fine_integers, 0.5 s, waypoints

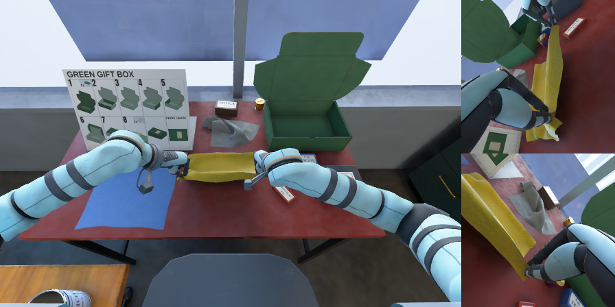R 408 -85 920, 1 0 -100, 99 17 1, 0, tips 11 32 105, 14 42 105, 6 38 53. L 393 141 934, 0 -1 -100, -59 81 -1, 0, tips 12 -33 105, 14 -45 106, 5 -38 52. Base. Head 0 52. Camera 87 1 1464, 58 0 -81, 0 -100 0
40780,-8549,92044,20235,23982,123,0,1113,3219,10531,1432,4203,10521,560,3791,5271,39290,14135,93437,9695,-29802,171,0,1171,-3286,10489,1401,-4465,10592,545,-3785,5229,0,0,0,-16,9086

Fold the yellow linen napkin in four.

37107,-8565,88503,20248,23996,85,0,1371,4489,10146,1610,3111,10087,562,3794,5286,35222,14130,89405,9117,-30005,74,48,1380,-4273,10173,1572,-3347,10184,546,-3787,5219,-17,-17,0,-14,9089
